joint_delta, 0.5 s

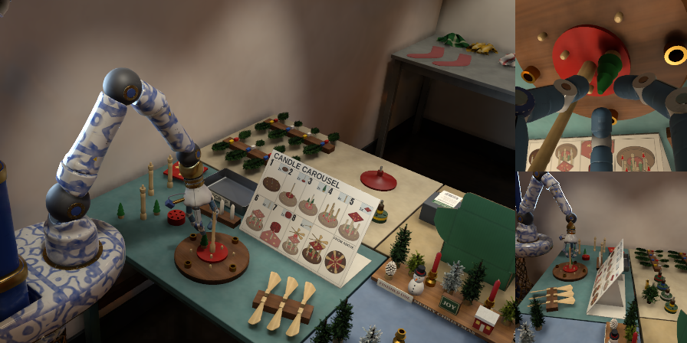R joints 14 23 1 124 -30 30 -23, 431 -149 851, 3 -26 -96, 81 57 -13, 24, tips 0 -20 147, 17 10 146, -17 10 146. Torso joints 492. Base. Camera -660 -1124 1937, 70 50 -51, 62 -78 9

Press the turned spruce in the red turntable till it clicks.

R489493494500490511511495t500504500i498499500m502498500
